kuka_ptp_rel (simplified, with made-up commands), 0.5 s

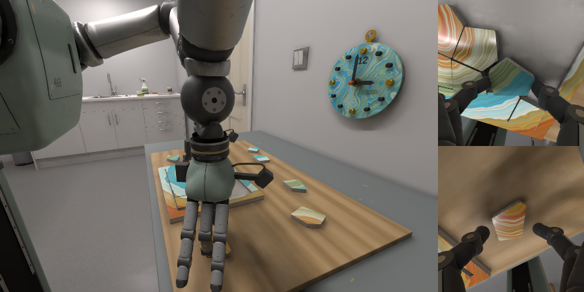R joints 115 48 -127 138 -66 -2 -64, 358 -228 49, 0 -1 -100, -51 -86 1, 54, tips 0 -37 145, 23 101 131, 0 35 146, -23 101 131. L joints 109 -7 -114 101 -68 17 -64, 398 -52 50, -3 14 -99, 17 -97 -14, 49, tips 0 35 145, 23 -92 138, 0 -32 147, -23 -91 138. Torso joints 672. Base. Camera 268 -501 305, 34 89 -31, 93 -36 -2

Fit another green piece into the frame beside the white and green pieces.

R: GRIP(54.9)
L: PTP_REL {A1 -0.11, A2 0.07, A3 0.05, A4 1.32, A5 -0.38, A6 -0.79, A7 1.60}
L: GRIP(34.3)
